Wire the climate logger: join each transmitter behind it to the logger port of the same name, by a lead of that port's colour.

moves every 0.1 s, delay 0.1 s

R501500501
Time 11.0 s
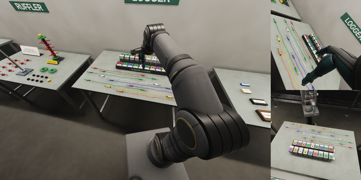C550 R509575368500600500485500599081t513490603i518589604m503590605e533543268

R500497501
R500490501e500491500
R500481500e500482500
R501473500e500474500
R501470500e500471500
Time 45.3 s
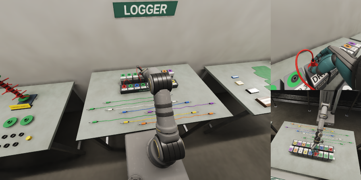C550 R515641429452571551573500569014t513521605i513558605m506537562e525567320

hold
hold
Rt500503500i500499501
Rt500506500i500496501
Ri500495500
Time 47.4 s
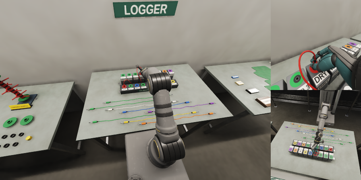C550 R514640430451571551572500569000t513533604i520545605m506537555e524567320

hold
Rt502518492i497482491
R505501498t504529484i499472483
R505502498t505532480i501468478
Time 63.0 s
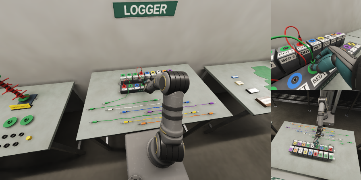C550 R519652404452570552573499568001t514530604i513550606m505537553e535560314

R499515500t504537477i508463475
hold
R499512500t503529485i506469482
R499508501t500510496i501488496
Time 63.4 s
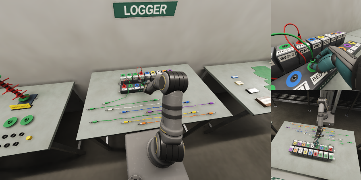C550 R519654404452570553573499568000t515531604i514550606m505537553e535561316

R499503501t499500500i500501500
R499502501t499499500i500501500
Rt498499500i500501500
Rt499498500i500502500
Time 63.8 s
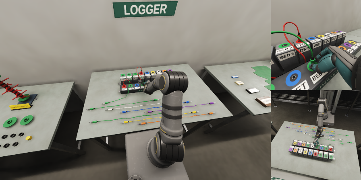C550 R519655404452571552573500568004t516528604i514552606m505537553e535561315

Rt499495500i500505500m500500501
R500499500t498493500i499507499m500499504
Rt498495500i499504499m500500505
Rm500500505
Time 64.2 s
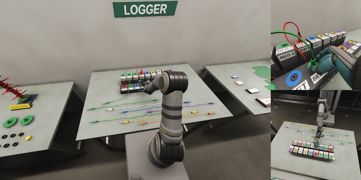C550 R519655404452571552573500568011t514524604i513556606m505537555e535561315

R502498499m500500502
R507493493m500500502
R514485486m500500502
R521471479
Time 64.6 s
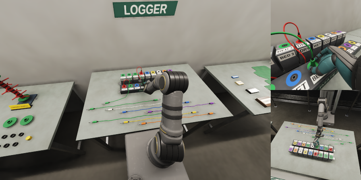C550 R519654403452571552573500568014t513521604i513558605m505537559e535560314

R524457475500498500500m500500502
R517447473499492501500
R505445471498485501500m500500502
R482459470497479500500
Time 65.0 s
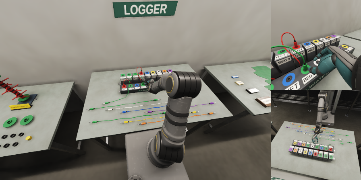C550 R525643396450570551571500570014t513521604i513558605m505537561e538552303

R461477470497476499500
R444494472497475499500
R435504475497474500500
R431510476497474501500
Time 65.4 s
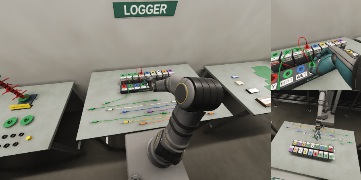C550 R516633386440572536553502585014t513521604i513558605m505537562e540547291

R429512477497474502500
R429512477497474502500
R429513477498474502500
R431516477498474501500
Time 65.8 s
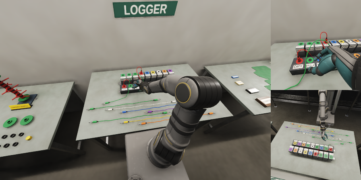C550 R494636378432572515528506596014t513521604i513558605m505537563e541548294

R432521477498474501500
R435529479497474501500
R439537480497475501500
R447542483497478501500
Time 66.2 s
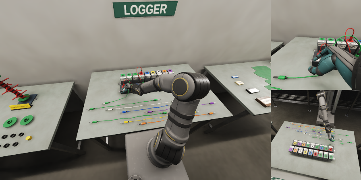C550 R472642370430571494500508600014t513521604i513558605m505537563e543553304

R457543485498482501500
R469538489499488501500
R479529492
R488518495
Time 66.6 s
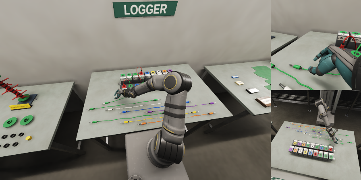C550 R457655365433570477478511597014t513521604i513558605m505537563e541565318

hold
hold
hold
hold
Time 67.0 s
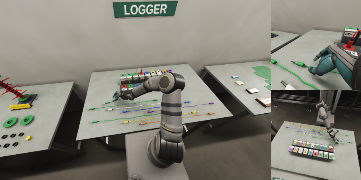C550 R454660364433570476476510597014t513521604i513558605m505537563e537568321

R493502499
R485505497500499500500
R475508494500498500500
R471511493
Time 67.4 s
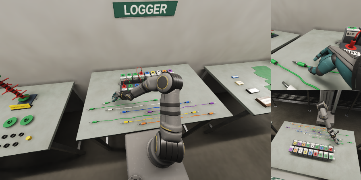C550 R451661363433570476476510596014t513521604i513558605m505537563e535568321

R470514493500498500500
R473518494500498500500
R481519496
R489517498
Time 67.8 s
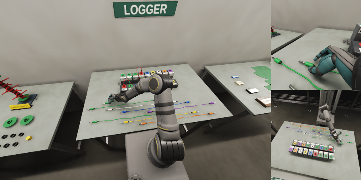C550 R442665361434570474473510596014t513521604i513558605m505537563e527571323

R496512499
hold
hold
Rt500504501i499498501
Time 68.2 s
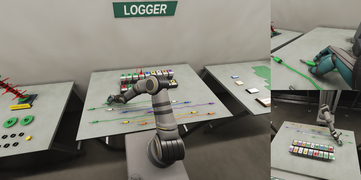C550 R440668361433570474473510596013t513521604i513557605m505537563e524574325

hold
R500504498t500504500i499498500
Rt500506500i500496500
Rt500506500i500496500
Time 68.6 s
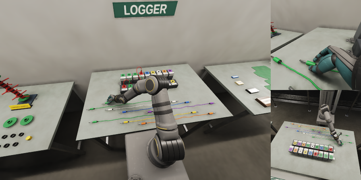C550 R440668361433570475473509596008t513525605i513555605m505537563e523574325

hold
Rt499504500i499496500
Rt500505498i500496499
Rt501511496i501490497m500500498
Rt502517493i502484493m500500497
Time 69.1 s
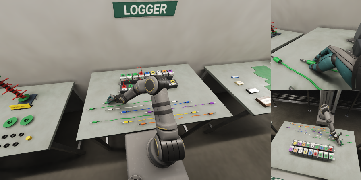C550 R440668361433570475473509596003t513529605i514552606m505537563e523574325

Ri502484493
Rt501517494i502484494m500500497
hold
Rm500500497
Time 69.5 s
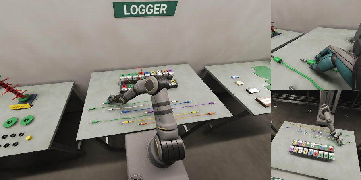C550 R440668361433570474473510596001t513531604i514551605m505537559e523574325

hold
hold
R502494502m500500498
R503484505500499498500
R506470511503498496500
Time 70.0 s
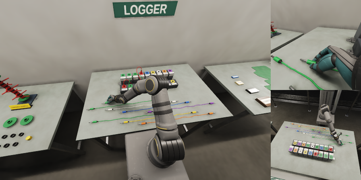C550 R440668361434570474473510596001t513531604i514552605m505537556e524574325

R507458515506495493500t502511496i501488496m500500498
R509454518510493490500t502506498i500492498
R508454519513491487500m500501498
R508456520516489485500t502507498
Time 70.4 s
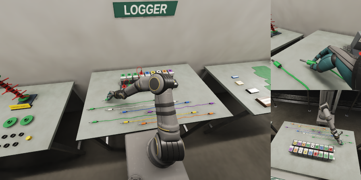C550 R442658365439575475470507595001t512530604i514552605m506537554e528568321

R508457521517489484500i501493498
R509459521517488483500
R510460522517489483500
R510461523517488483500
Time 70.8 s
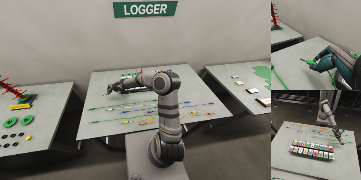C550 R445645371456588483459497591003t513530605i513552605m506538553e530562316

R510462523516489484500
R510462523516488484500e507498498
R510462523517489484500e505498498
R510463523517489483500
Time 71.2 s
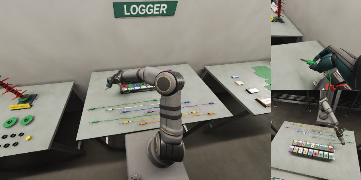C550 R448633379474596495447490584003t513530605i514552605m506538553e532560314

R511463524517489483500
R511465525517489483500
R512467527517488484500
R513471529517488484500
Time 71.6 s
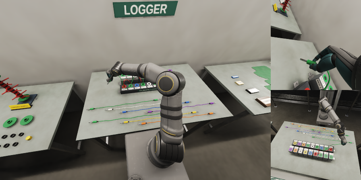C550 R452622387492599511435486574003t513530605i514552605m506538553e533560314

R515475531516488483500
R516481534516489483500t500508497
R517486536517489483500t500510497i501491497
R518492538517489484500t500511496i501489496
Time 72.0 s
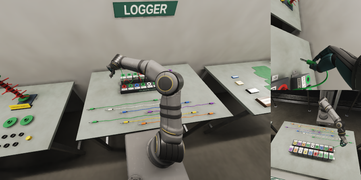C550 R457614397507596529423487562002t513530605i514552605m506538553e532561315

R519499539517489484500t501513495i502487495
R519505538517488484500t501515495i502486495
R518512538517488483500t502517494i503485494
R518520536517489483500t502517493i503484493
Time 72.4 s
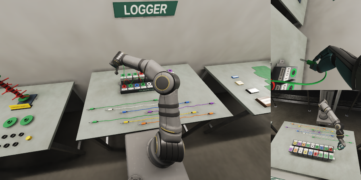C550 R462612409518586547414491550002t513530604i513551605m506538553e531565319

R516529533516490485500
R513539526512492489500
R510544519507495493500t501512496i500489496e496517512
R506539511t501507498i499493498e496514509
